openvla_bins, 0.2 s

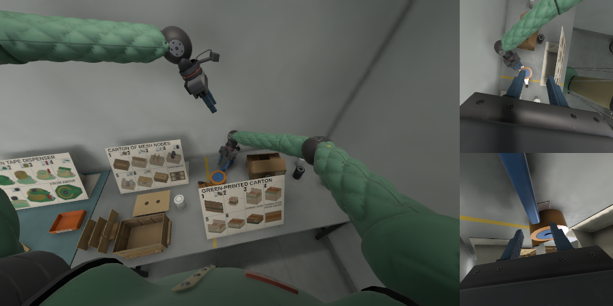R -48 83 1030, -37 88 29, 78 46 -42, 55. L -64 -178 573, 42 58 70, 11 73 -67, 43. Base. Camera 1673, 0 -67 -74

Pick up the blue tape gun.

128 137 139 128 129 129 127 128 128 128 128 128 128 101 128 128 128
